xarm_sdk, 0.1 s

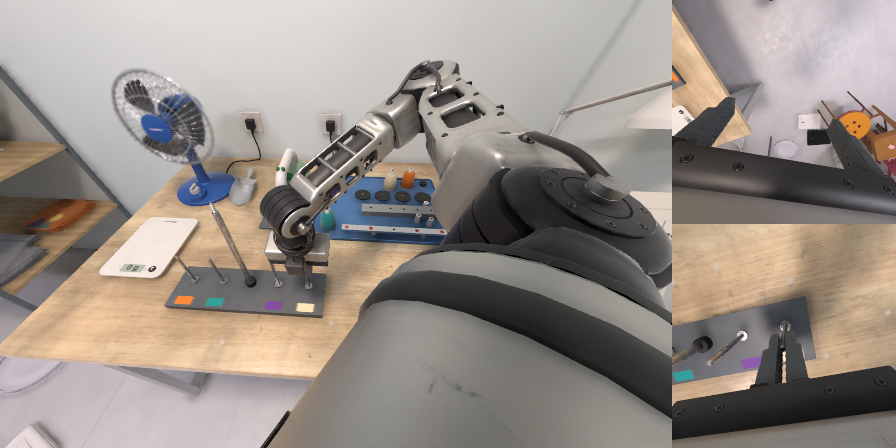R 319 -237 99, 11 -15 -98, -81 -58 0, 6. L 399 367 396, 0 0 -100, 0 100 0, 110. Base. Head -51 45. Camera 90 -63 521, 45 -55 -71, -78 -63 0
right.set_servo_cartesian([319.4, -237.3, 99.3, -180.0, -10.5, -54.5])
right.set_gripper_position(46)
left.set_servo_cartesian([399.3, 366.8, 395.5, -180.0, 0.0, 180.0])
left.set_gripper_position(850)
base.move(0.0, 0.0, 0.0)
head.move(-51.0, 45.1)

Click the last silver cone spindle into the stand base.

right.set_servo_cartesian([318.8, -236.6, 103.3, -180.0, -10.0, -54.5])
right.set_gripper_position(0)
left.set_servo_cartesian([400.0, 366.4, 396.0, -180.0, 0.0, 180.0])
